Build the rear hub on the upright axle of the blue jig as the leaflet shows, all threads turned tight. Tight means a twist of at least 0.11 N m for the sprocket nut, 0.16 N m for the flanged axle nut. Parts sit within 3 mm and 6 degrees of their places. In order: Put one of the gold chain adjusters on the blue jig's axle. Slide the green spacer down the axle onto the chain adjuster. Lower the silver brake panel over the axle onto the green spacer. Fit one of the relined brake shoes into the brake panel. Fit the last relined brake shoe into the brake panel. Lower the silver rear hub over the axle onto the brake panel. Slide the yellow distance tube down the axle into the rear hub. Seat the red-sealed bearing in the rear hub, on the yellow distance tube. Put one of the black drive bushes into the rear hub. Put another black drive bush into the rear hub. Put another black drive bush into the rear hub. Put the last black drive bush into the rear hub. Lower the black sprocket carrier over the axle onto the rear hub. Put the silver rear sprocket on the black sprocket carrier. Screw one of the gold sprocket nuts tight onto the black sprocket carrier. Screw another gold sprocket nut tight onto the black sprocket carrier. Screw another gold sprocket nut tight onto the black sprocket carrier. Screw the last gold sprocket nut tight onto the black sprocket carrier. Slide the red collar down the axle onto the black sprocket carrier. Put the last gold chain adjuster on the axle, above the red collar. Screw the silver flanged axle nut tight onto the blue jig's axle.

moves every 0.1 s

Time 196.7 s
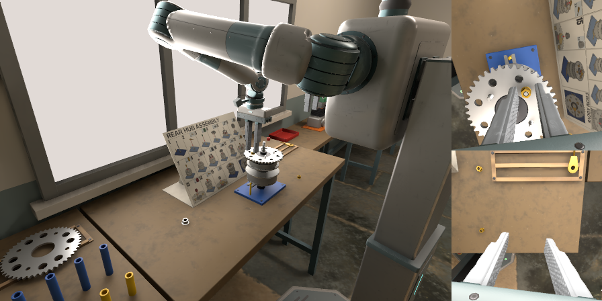C523 R599577544499600500577501564055e683506562 L524599478500600500424500565027e460490442

R477543468500489499500 L467475476500452500500
R472552461500487500500e451523515 L458476471500442500500
R469556459500486501500 L455478468500438500500e476489434
R470558458500485501500 L453479468500437500500e480491432
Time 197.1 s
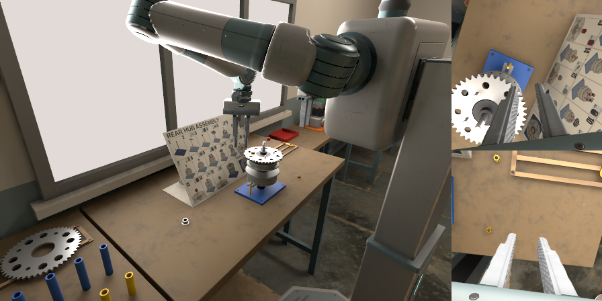C523 R590594533500600500566500575034e669513567 L510591469500600500400500507027e452487424

R472558458500485501500 L452478467500437500500e483491428
R478560455500485500500 L452478467500437500500e487494426
R484559452500485500500 L453478466500437500500e491496426
R492558449500485501500 L454477467500437500500e495501429
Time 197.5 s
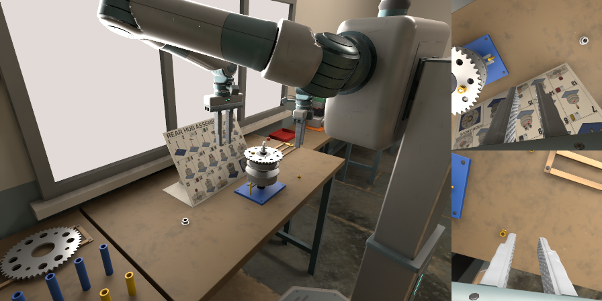C523 R583614519501600500553500585034e650525569 L494584459501600500420501440027e447484400

R499556450500485501500 L455476468500438500500e497511431
R503553457500487501500 L458475471499441500500e499512437
R504547468500489501500 L463476474499448501500
R503536481500493501500 L472480480499461501500
